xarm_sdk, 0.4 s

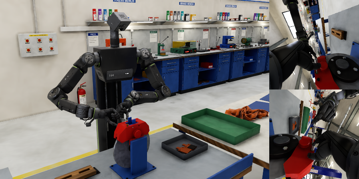R 516 -187 1019, 75 48 -45, -43 88 22, 18, tips 12 18 104, 13 61 105, 6 36 62, -8 34 55, -18 33 50. L 430 -122 1006, 87 -20 -46, 11 97 -22, 18, tips 13 -18 105, 13 -61 106, 5 -36 62, -9 -34 55, -18 -33 50. Base. Camera 1657 -660 1526, -87 43 -25, 45 89 -2
right.set_servo_cartesian([515.6, -186.7, 1019.1, 154.4, 59.9, -176.6])
right.set_gripper_position(192)
right.move_thumb(12.0, 17.8, 104.4)
right.move_index(12.7, 61.0, 105.4)
right.move_middle(5.7, 36.2, 61.8)
right.move_ring(-8.5, 33.9, 55.3)
right.move_little(-18.2, 32.9, 49.8)
left.set_servo_cartesian([429.6, -121.9, 1006.1, -154.2, 59.5, -163.6])
left.set_gripper_position(187)
left.move_thumb(13.1, -18.3, 104.6)
left.move_index(13.1, -60.7, 105.5)
left.move_middle(5.1, -36.4, 62.3)
left.move_ring(-8.6, -34.0, 55.4)
left.move_little(-18.3, -32.6, 49.7)
base.move(0.0, 0.0, 0.0)

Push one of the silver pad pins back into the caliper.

right.set_servo_cartesian([523.1, -186.5, 1018.8, 154.2, 59.8, -177.9])
right.set_gripper_position(175)
right.move_thumb(12.0, 15.8, 104.4)
right.move_index(10.6, 56.1, 104.7)
right.move_middle(5.7, 36.2, 61.9)
right.move_ring(-8.5, 33.9, 55.4)
right.move_little(-18.1, 32.9, 49.8)
left.set_servo_cartesian([432.6, -121.0, 1004.6, -154.2, 59.4, -163.6])
left.set_gripper_position(184)
left.move_thumb(13.2, -18.8, 104.7)
left.move_index(13.0, -59.8, 105.5)
left.move_middle(5.5, -36.4, 62.1)
left.move_ring(-8.6, -34.0, 55.6)
left.move_little(-17.8, -32.9, 49.0)
